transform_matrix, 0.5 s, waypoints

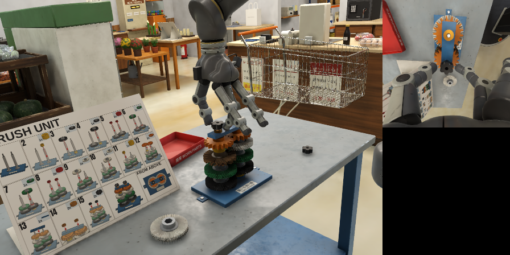R 481 325 1006, 0 0 -100, -98 -21 0, 42, tips 0 -34 175, 30 125 157, 0 32 178, -30 123 158. Base. Camera -225 771 1306, 83 -43 -35, -49 -87 -9
matrix: 0.212 -0.977 0.003 0.481 -0.977 -0.212 0.001 0.325 -0.001 -0.004 -1.000 1.006; gripper: 0.042; thumb: 0.000 -0.034 0.175; index: 0.030 0.125 0.157; middle: 0.000 0.032 0.178; ring: -0.030 0.123 0.158
base: 0.000 0.000 0.000

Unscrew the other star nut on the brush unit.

gripper: 0.013; thumb: 0.000 -0.011 0.168; index: 0.030 0.118 0.162; middle: 0.000 -0.004 0.164; ring: -0.030 0.119 0.162
